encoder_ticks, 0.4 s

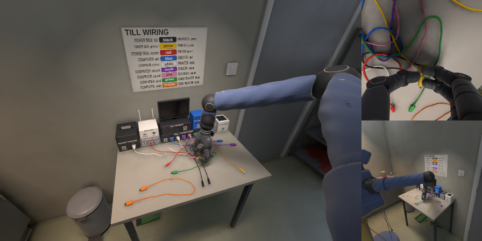R joints 105 51 -120 108 -66 8 -55, 705 -328 840, -4 11 -99, -94 -35 0, 1, tips 0 -15 159, 15 7 161, -15 12 161. Torso joints 664. Base. Head -17 32. Camera 142 -34 1501, 81 -24 -54, -29 -96 0
3238,2632,682,3278,1295,2142,1418,1,0,-15,159,15,7,161,-15,12,161,664,0,0,2048,1855,2414

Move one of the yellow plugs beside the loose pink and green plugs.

3228,2591,695,3304,1305,2134,1488,0,0,-2,152,15,-4,155,-15,1,155,663,0,0,2048,1855,2414
